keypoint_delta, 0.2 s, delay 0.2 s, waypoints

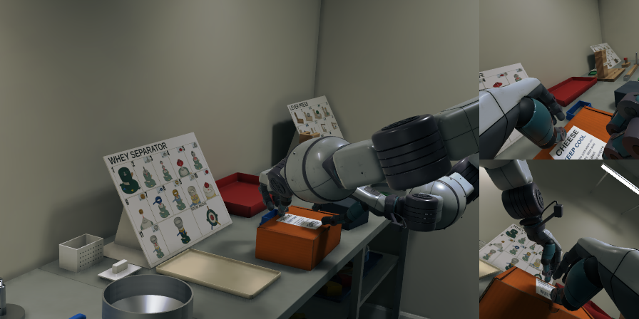R 250 522 1629, -71 61 35, -52 -79 33, 21, tips 22 37 153, 30 79 154, 5 78 154. L 135 533 1695, 14 87 47, 48 35 -80, 14, tips 20 -41 153, 30 -75 155, 6 -75 155. Base. Camera 645, 1 23 97, 100 -5 0

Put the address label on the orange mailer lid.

R559527482504505498499498502t500499500i500499500m500500500 L502500499507505487492495511t495515502i500500500m500500500 B500501500
